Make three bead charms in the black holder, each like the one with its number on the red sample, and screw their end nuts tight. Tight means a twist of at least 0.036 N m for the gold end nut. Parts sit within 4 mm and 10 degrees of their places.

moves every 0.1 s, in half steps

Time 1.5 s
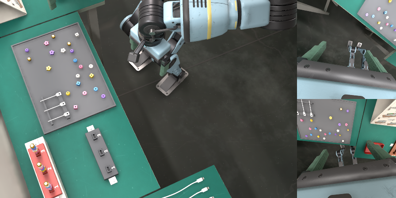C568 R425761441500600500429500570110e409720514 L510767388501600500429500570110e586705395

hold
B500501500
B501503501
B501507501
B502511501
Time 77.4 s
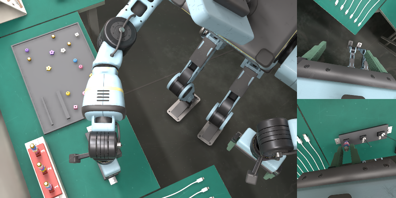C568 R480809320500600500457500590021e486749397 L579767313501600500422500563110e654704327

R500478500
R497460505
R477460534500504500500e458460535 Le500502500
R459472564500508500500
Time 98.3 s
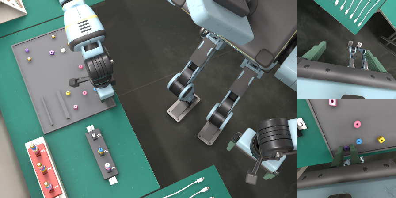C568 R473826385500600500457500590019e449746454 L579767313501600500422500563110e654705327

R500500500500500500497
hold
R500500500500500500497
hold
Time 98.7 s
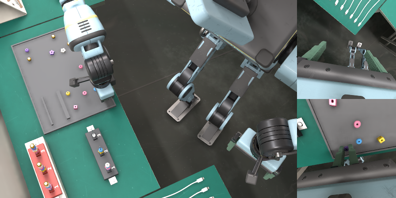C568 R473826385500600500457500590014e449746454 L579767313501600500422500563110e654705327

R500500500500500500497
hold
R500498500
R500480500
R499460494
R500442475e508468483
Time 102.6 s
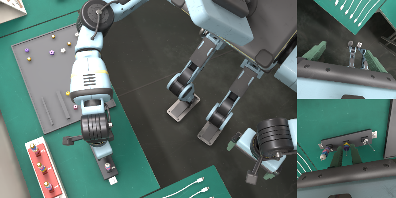C568 R474814334500600500457500590023e470747410 L579767313501600500422500563110e654705327

hold
R500496500
R500480500
R500460502
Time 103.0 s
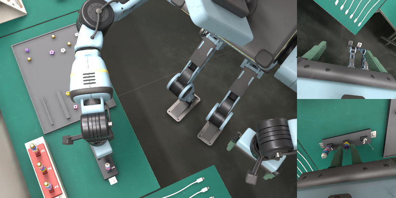C568 R474812334500600500457500590023e470746410 L579767313501600500422500563110e654705327

R497442514
R490436531
R483462562e461464556
R475492586e447476580
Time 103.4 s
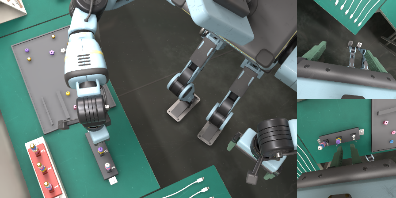C568 R471800344500600500457500590023e465739418 L579767313500600500422500563110e654705327

R470508596e445490588
R472514596e453494589
R473514594e460498589
R474522597e464510588
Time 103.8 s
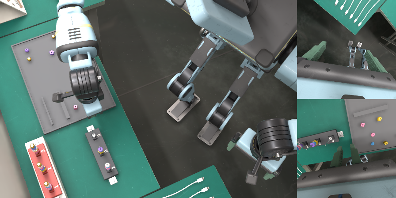C568 R465803363500600500457500590023e455737438 L579767313501600500422500563110e654705327

R473522594e470512589
R473526594e476514589
R473526594e482514588
R473524594e488516592
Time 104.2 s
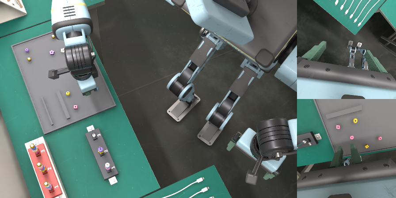C568 R459809386500600499457500590023e449740458 L579767313500600500422500563110e654705327

R473524594e494516591
R473526592e499524588
R475530586e504526585
R478534579
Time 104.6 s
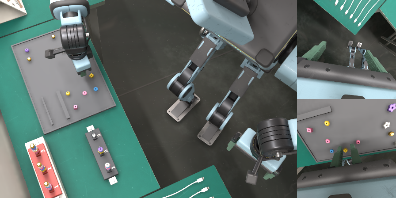C568 R453815406500600499457501590023e449745479 L579767313501600500422500563110e654705327

R483532560
R489528536
R494516517
hold
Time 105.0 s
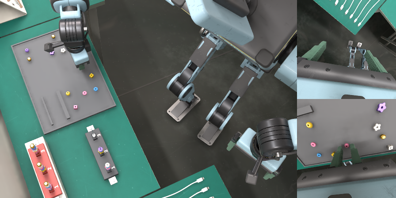C568 R451820413500600500457500590023e450749488 L579767313501600500422500563110e654705327

R500500500
hold
R500502500
R500510500
R500518500
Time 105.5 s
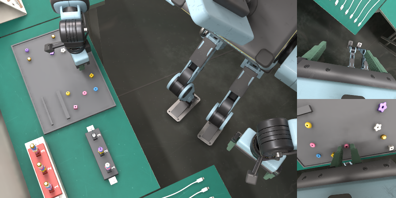C568 R451822413500600500457500590023e450749488 L579767313501600500422500563110e654705327

R500520500
R500518500500500500497
R500514500
R500508500
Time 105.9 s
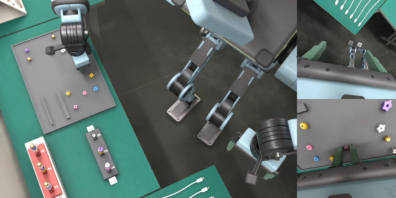C568 R451825413500600500457500590020e450750487 L579767313501600500422500563110e654705327

hold
hold
R500500500500500500497
hold
